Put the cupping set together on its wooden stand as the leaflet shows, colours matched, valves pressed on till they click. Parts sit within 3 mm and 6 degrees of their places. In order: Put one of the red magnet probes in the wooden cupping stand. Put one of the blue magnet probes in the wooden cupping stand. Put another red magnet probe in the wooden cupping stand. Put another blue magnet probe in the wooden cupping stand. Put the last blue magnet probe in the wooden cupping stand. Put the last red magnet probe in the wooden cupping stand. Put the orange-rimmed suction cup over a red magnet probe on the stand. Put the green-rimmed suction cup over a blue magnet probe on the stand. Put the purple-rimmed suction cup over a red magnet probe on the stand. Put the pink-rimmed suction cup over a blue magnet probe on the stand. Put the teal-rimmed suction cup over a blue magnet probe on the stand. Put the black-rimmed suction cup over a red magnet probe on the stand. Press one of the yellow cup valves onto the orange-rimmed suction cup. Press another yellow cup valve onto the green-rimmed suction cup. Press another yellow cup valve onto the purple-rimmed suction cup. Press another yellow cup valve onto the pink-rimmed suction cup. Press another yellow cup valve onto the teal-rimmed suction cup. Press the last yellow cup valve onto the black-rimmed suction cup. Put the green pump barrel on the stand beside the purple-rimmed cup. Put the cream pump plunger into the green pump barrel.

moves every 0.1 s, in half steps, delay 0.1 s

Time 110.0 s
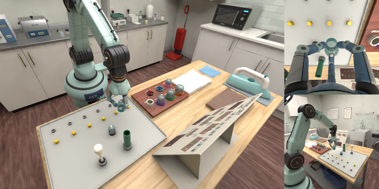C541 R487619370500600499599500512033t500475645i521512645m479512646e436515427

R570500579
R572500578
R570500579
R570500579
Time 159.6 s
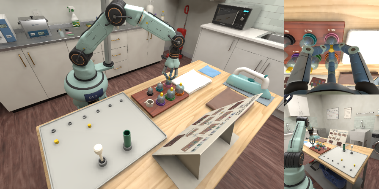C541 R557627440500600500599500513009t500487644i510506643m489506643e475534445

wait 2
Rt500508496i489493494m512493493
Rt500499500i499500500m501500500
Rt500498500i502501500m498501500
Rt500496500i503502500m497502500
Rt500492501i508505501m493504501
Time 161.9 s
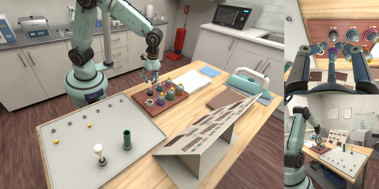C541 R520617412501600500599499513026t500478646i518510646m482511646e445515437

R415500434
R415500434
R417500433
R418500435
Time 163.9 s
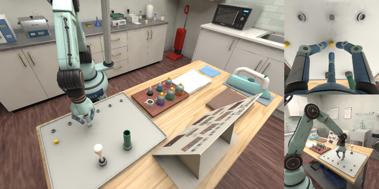C541 R442637352500600500599500512028t500477647i519511647m481511646e427518416

hold
R502514500
R502526500
R502526500
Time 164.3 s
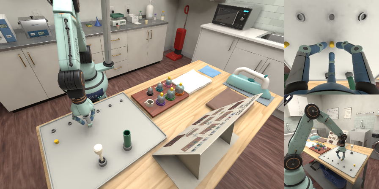C541 R442639352500600500599500512028t500477647i519511647m481511646e427518416

R502518498
R500510500
hold
hold
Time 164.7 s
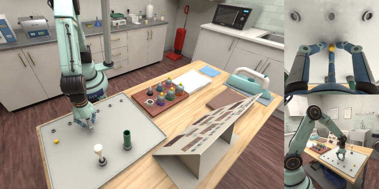C541 R443643352500600500599500512028t500477647i519511647m481511646e428520413

Rt500506500i495497500m505497500
Rt500505499i497499499m503498499
Rt500510496i488493494m512493494
Rt500505500i496498500m504498500
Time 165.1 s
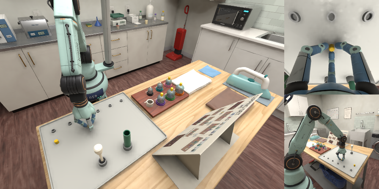C541 R443643352500600500599500512020t500482646i516509646m484509646e428520413

Rt500502501
Rt500502499i497498499m503498499
Rt500510494i485491490m515491490
Rt500518488i476486481m524486481
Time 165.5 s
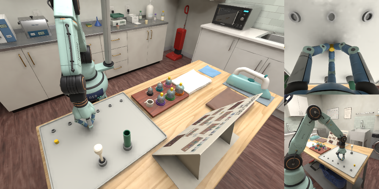C541 R442643352500600500599500512013t500485646i512507646m488507645e428520413

R500496500t500518489
R500478500m522487484
R503456504i478488484
R514432512
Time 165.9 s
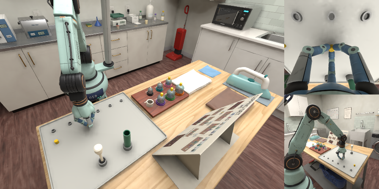C541 R443640352500600500599500512009t500487644i511506644m489507644e428519414

R527414520
R544416536
R560430548
R573448558
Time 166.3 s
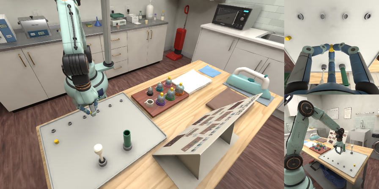C541 R450622358500600499599500512009t500487644i510506644m489507644e426513426

R580466563
R585482566502500500500
R585492570
R587498570502500500500
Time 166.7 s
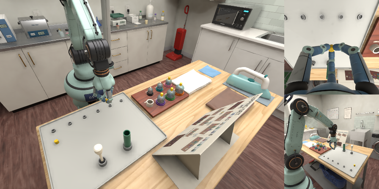C541 R468616372500600499599500512009t500487644i510506644m489507644e426510435

R587500568
R587500568
R589502570
R587502570
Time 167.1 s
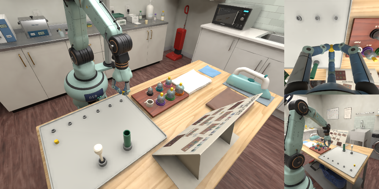C541 R486615387499600499599501512009t500487644i510506644m489507644e429510437

R587502570
R589502570
R589502568
R589502570502500500500
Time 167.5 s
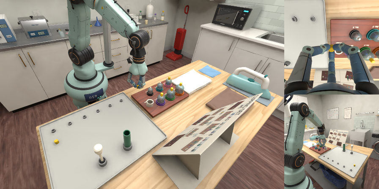C541 R506615401500600499599501512009t500487644i510506644m489507644e436512437

R587502570
R587502570
R585504566
R585512566
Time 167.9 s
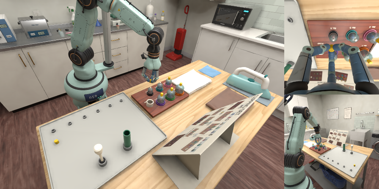C541 R524616416499600500599501512009t500487644i510506644m489507644e447516438

R578520561
R555528544
R532530526
R513520508
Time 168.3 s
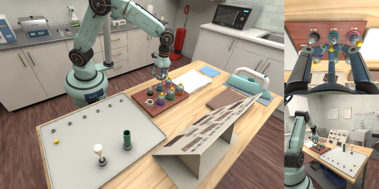C541 R539620428499600500599501512009t500487644i510506644m489507644e460522440

hold
R500500500
hold
R500502500
R500512500499500504500
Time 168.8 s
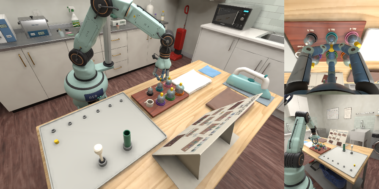C541 R540622428500600500599500512009t500487644i510506644m489507644e461524440

R502520500497500507500
R502520500
R500518500
R498516500
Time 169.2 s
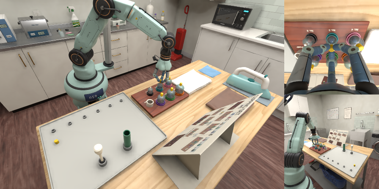C541 R540625428497600499599503512009t500487644i510506644m489507644e464525440

R500514500
R502514500
R500518500
Ri479488485m521486484
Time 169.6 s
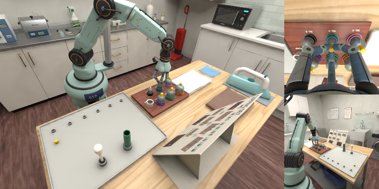C541 R540627428497600499599503512009t500487644i510506643m489507644e465526440

Rm521488485
R500508500
R500500500
hold
hold
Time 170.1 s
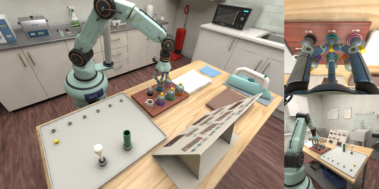C541 R540627428497600499599503512009t500487644i510506643m489507643e465526440

Rt500513493i483490489m517490489
Rt500504498i494496497m506496497
Rt500499500i501500500m499500500
Rt500497500i502502500m498502500
Rt500495500i504502500m496502500
Rt500490501i509506501m491505501
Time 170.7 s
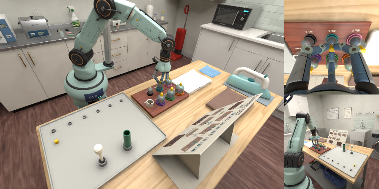C541 R540627428497600499599503512014t500484644i512507644m487508644e465526440

Rt500491502i510506502m491505502
R500498500i508504502
R500494500t500497501
R498478498m498501501
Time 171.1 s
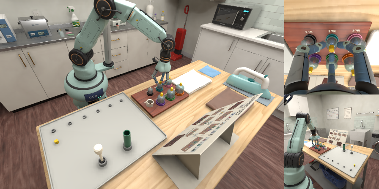C541 R540627428497600499599503512034t500475646i522513646m478513646e465526440

R491462491t500503501i497498501m502499501
R463456471t500505498i494497498m505497498
R436462451t500503500i497499500m503498500
R420476437t500507497i491495496m509495496
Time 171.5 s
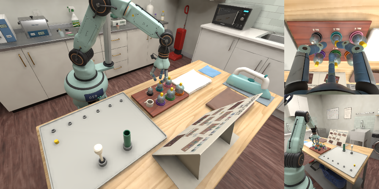C541 R535620424497600499599503512029t500478646i519511646m480511645e460523440

R415488432t500499501i501500501m500500501
R415496434t500505498i493496497m507496497
R413498432500500500500t500497501i504502502m496502502
R411500432t500498501
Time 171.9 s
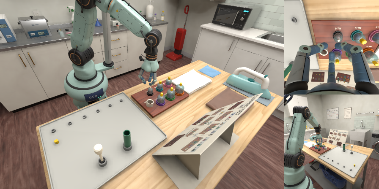C541 R516617410498600499599502512019t500481645i515509644m485509644e446516437

R411500430
R413500430
R413500432
R413500432500500500500
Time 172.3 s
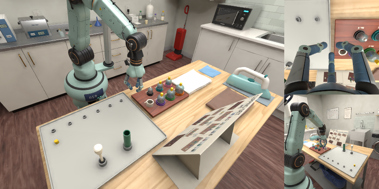C541 R497617395498600500599502512028t500478646i519511646m481511646e436512436

R413500432
R413500430
R413500430
R415500432
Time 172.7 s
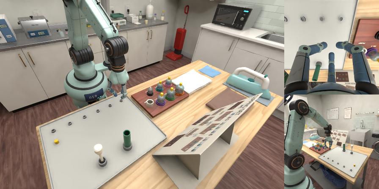C541 R478617380499600500599501512028t500478646i519511646m481511646e429510436

R413500430
R415502430
R415502430500500500500
R413500430
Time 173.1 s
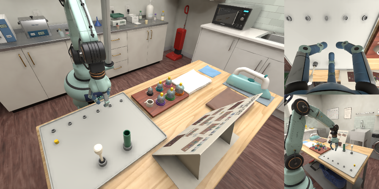C541 R459617366499600500599501512028t500478646i519511646m481511646e426511433

R411500430
R415500432
R413502430498500500500
R415508430
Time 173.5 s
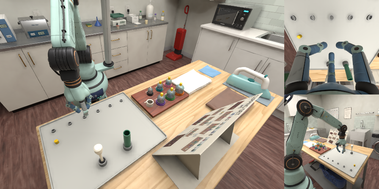C541 R440617351500600501599500512028t500478646i519511646m481511646e424513426

R413516430
R417528433
R422542437
R436562449
